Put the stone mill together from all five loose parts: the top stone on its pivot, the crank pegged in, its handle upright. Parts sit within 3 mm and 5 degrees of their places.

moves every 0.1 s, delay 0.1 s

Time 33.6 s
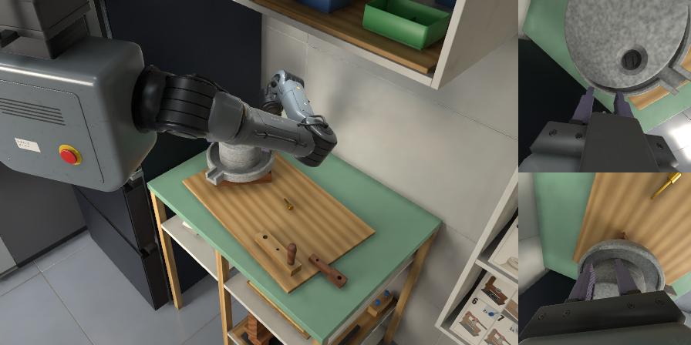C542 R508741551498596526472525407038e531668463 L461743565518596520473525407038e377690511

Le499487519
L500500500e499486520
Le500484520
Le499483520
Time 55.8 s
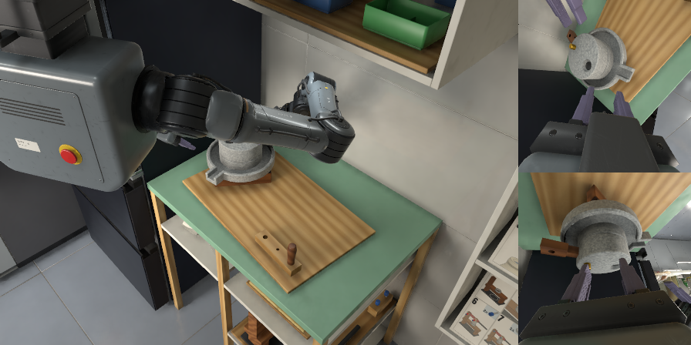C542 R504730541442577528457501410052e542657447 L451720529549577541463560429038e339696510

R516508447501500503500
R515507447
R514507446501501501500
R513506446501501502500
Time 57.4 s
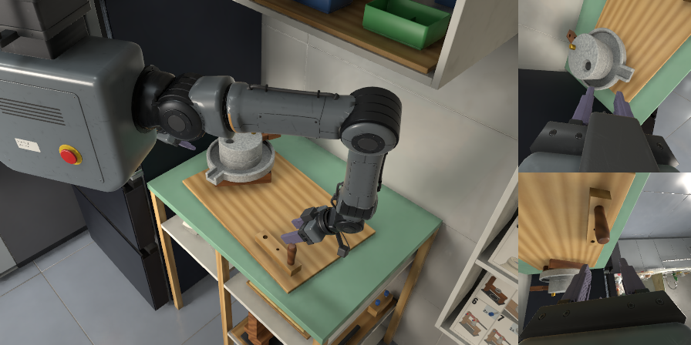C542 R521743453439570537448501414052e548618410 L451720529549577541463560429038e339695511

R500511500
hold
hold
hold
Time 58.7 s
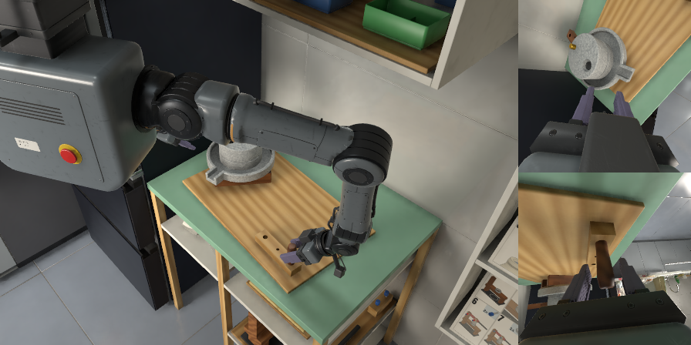C542 R521761453439570537448500415052e547635411 L451720529549577541463560429038e339695511

R500500500
R499500500500500500464
hold
hold
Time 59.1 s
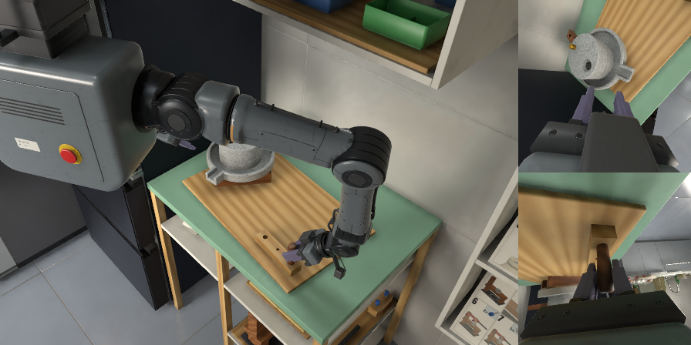C542 R521761453439570537448500415028e547635411 L451720529549577541463560429038e339695511

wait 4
R500488499
R500475500
R500464503
R499460511500501500500
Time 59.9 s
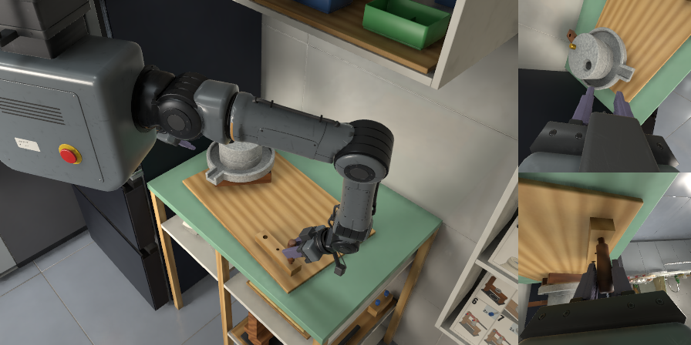C542 R521754453439570537448500415028e548626410 L451720529549577541463560429038e339695511

R498466530500503500500
R496475548500504501500
R494482555500504501500
R495484557500504501500
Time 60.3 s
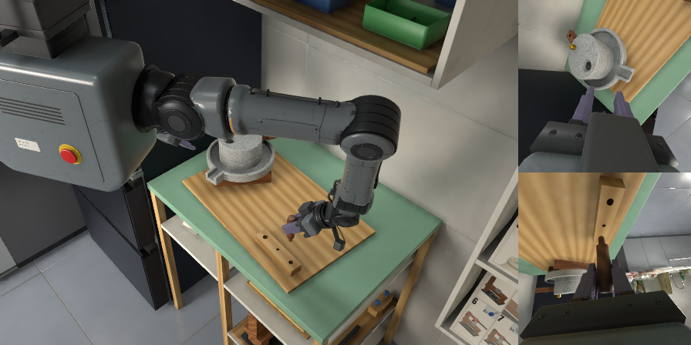C542 R520741466441570539445500417028e548619411 L451720529549577541463560429038e339695511

R496484557500504501500
R496484558500504501500
R495485558501503500500
R495486558501502500500
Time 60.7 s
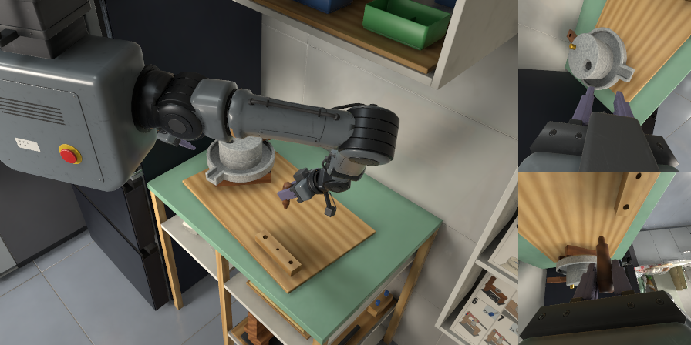C542 R518734491442570543440499420028e548625413 L451720529549577541463560429038e339695511

R496487557500502500500
R496487557500502500500
R496488557
R496489557
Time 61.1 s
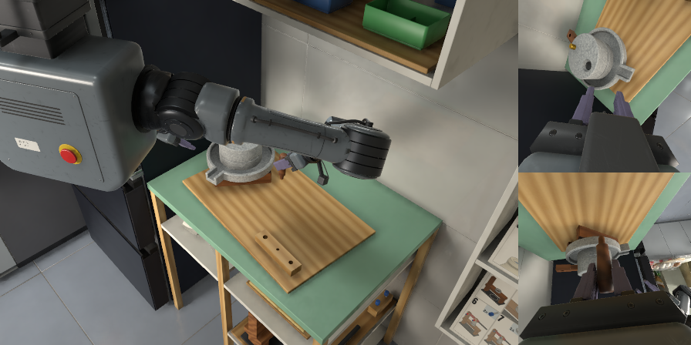C542 R516728520444569545437499422028e547644424 L451720529549577541463560429038e339695511

R496489558e494527545
R496489558
R496490557
R496492557500499500500
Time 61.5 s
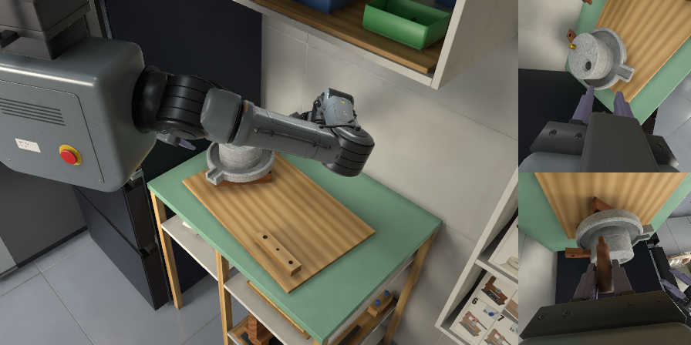C542 R514723543443569545437499422028e545653440 L451720529549577541463560429038e339696510

R496493557500498500500
R497494554500498499500
R497502541
R498511526500499499500
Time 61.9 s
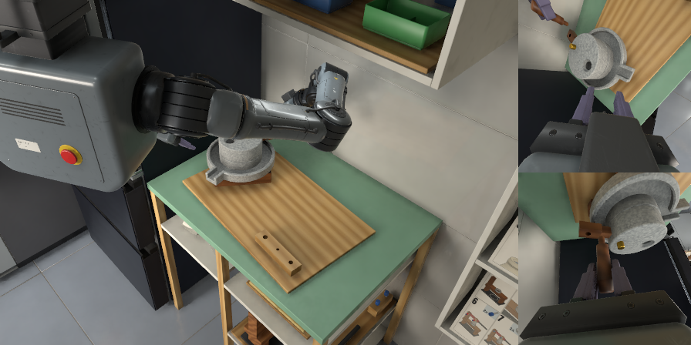C542 R512720570442569543440499420028e534655471 L451720529549577541463561429038e339696510

R500517511
R500515503
R501510500
hold
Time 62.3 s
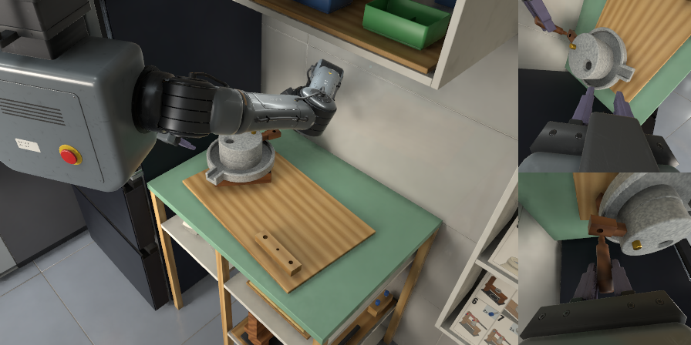C542 R512726574442569543440499420028e530656477 L451720529549577541463560429038e339696510

hold
hold
hold
R500503500501500501500
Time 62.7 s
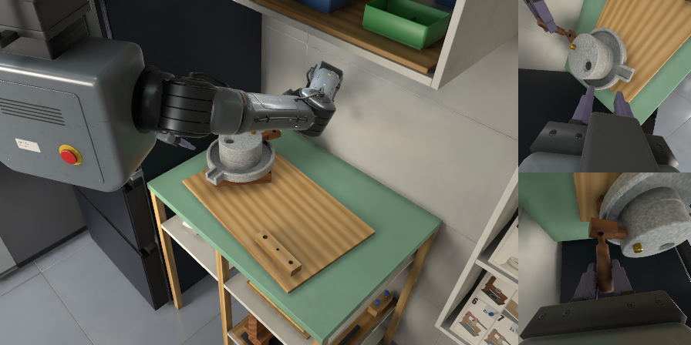C542 R512727574442569543440500420028e530656477 L451720529549577541463560429038e339696510

R500506500
R499507500501500501500
R499507500
R500509500
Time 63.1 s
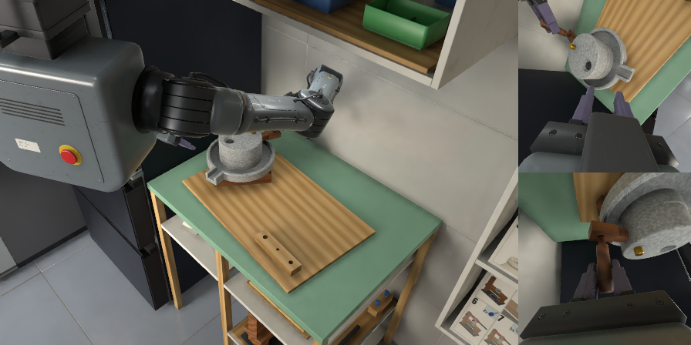C542 R512730574441568544440500420028e530657477 L451720529549577541463560429038e339696510

R500511500
R499509500
R500507500
L500500500
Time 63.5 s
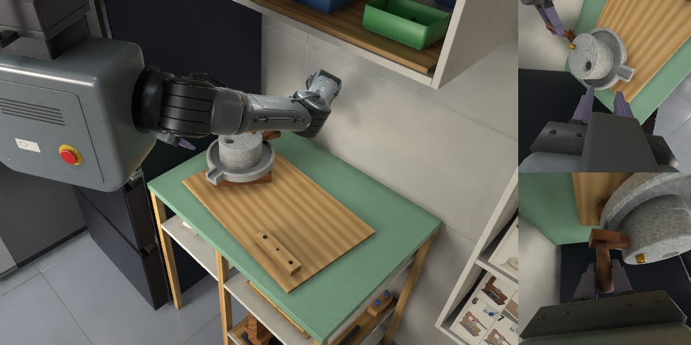C542 R512734574441568544440500420028e528658478 L451720529549577541463560429038e339696510

hold
hold
R500501500500500500518
hold
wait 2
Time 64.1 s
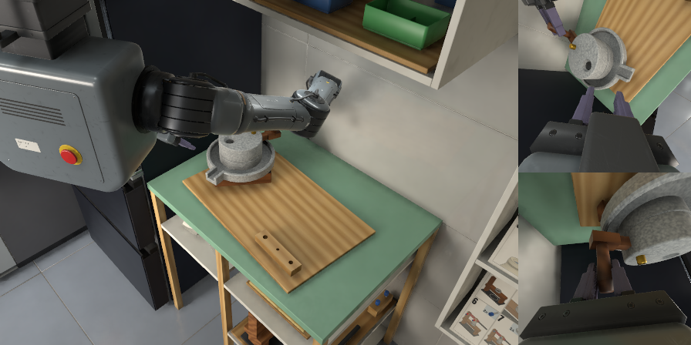C542 R512734574441568544440500420039e528658479 L451720529549577541463560429038e339696510

hold
hold
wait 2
R500489500
R500477500
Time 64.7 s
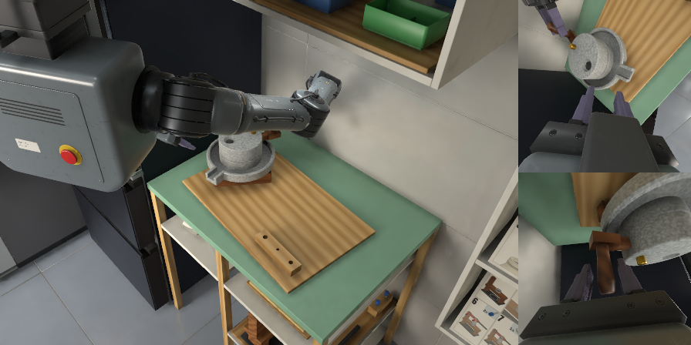C542 R512732575441568544440500420046e528658478 L450720529549577541463560429038e339696510

R501467499
R501463496499501500500
R506467483498503500500
R511474468496505500500
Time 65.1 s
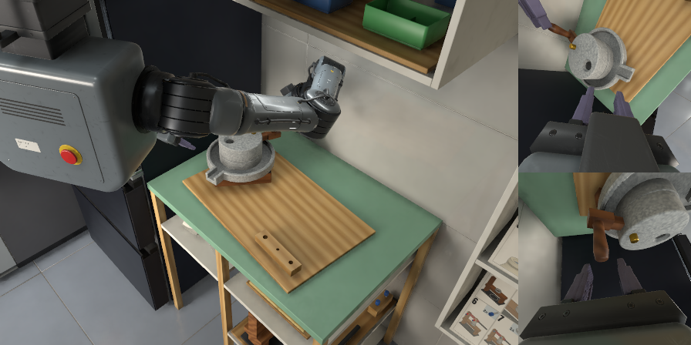C542 R513717572443569544438499421046e535654470 L450720530549577541463560429038e339696510

R516483455494507500500e524491450
R518488450494508500500e522488446
R517492451494507500500e517487450
R514494457495506500500e513485458
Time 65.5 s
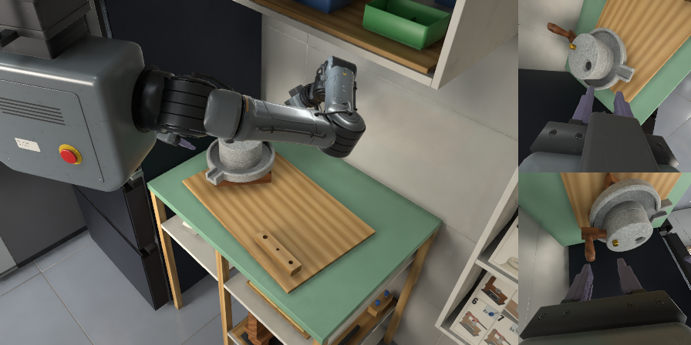C542 R520711551449573544429493430046e545650447 L451720529549577541463560429038e339696510

R510495468496504500500
R507496479497503500500
R503498490
hold
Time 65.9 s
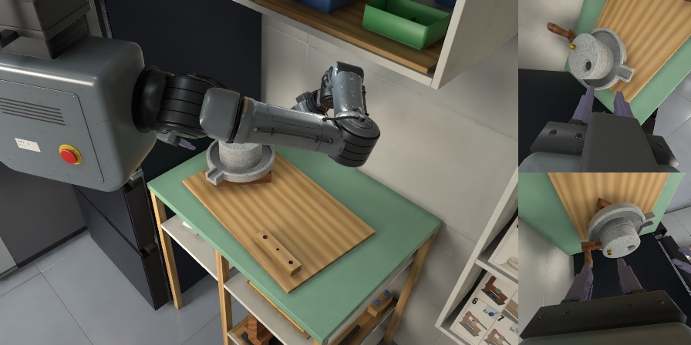C542 R524709540451576544426490434046e548645437 L451720529549577541463560429038e339696510

hold
hold
hold
hold
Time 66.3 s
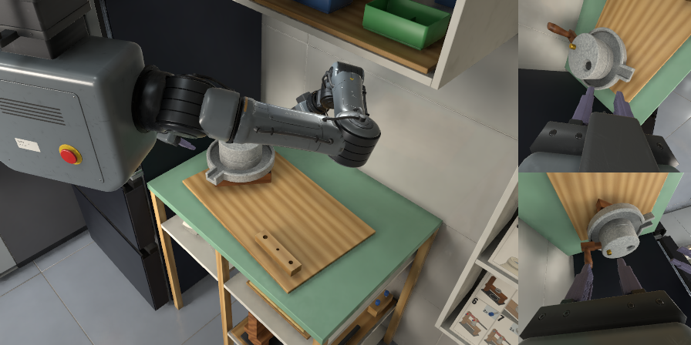C542 R524709540451575544426490434046e548645437 L451720529549577541463560429038e339696510

hold
hold
hold
hold
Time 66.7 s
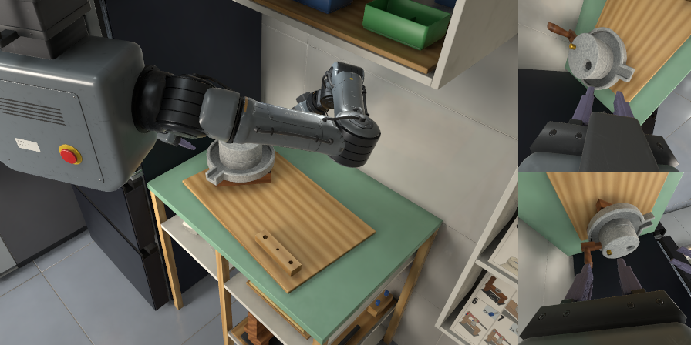C542 R524709540451575544426490434046e547645437 L451720529549577541463560429038e339696510

done
